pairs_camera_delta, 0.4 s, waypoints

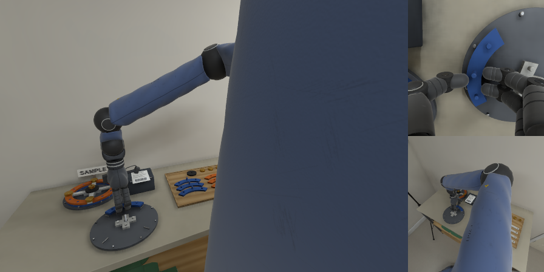R -333 284 740, -1 96 30, 54 25 -80, 21, tips 0 -24 159, 15 20 160, -15 20 160. Base. Camera 491, -1 -97 -26

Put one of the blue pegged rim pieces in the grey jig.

position x=-1 y=+8 z=+2 rotation rx=+0.3 ry=-0.1 rz=+0.2 grip=-15 thumb thumb_x=+0 thumb_y=+9 thumb_z=-5 index index_x=+0 index_y=-7 index_z=-3 middle middle_x=+0 middle_y=-7 middle_z=-3
